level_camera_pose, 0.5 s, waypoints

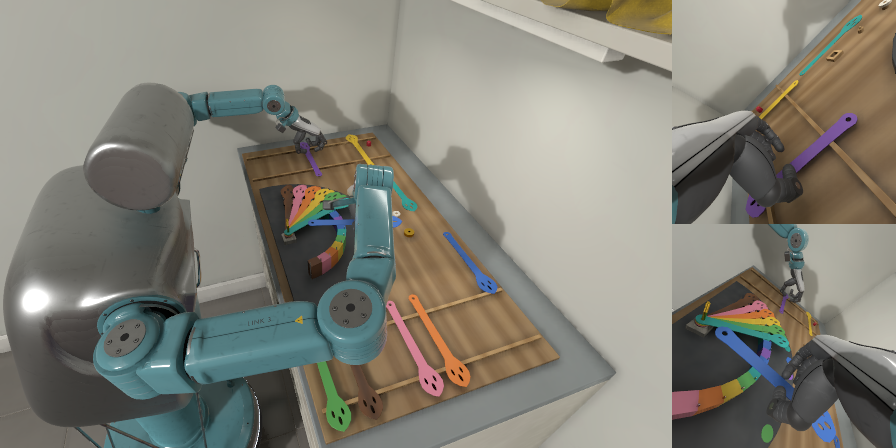R 52 608 678, 0 100 0, -5 0 100, 6, tips 18 30 107, 18 60 108, 6 43 70. L -81 682 1116, -1 100 0, -95 0 -32, 13, tips 18 -27 106, 17 -67 108, 6 -43 74. Base. Camera 719, 1 67 74, 100 -1 0
R513652420500600500495500600006t500500500i500500500m500500500 L480670529499600500405500468013t500500500i500500500m500500500 B500500500

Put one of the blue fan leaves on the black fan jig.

R493652440500600500451500587005t500501499i500499499 L480671529499600500405500468012
